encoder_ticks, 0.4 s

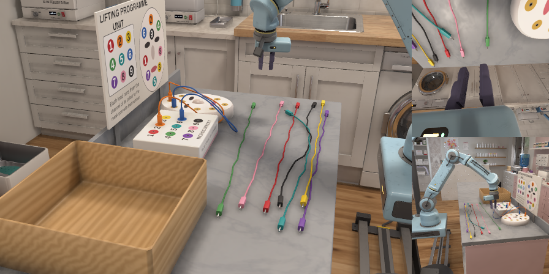R joints 2 27 -16 100 -17 56 48, 554 -156 165, 5 -18 -98, 98 21 1, 20. Torso joints 506. Base. Camera 341 1142 554, 26 -86 -44, -96 -29 0
2073,2358,1861,3182,1856,2689,2588,20,506,0,0,2048

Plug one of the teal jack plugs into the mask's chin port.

1925,2304,1722,3451,1697,2325,2791,20,506,0,0,2048
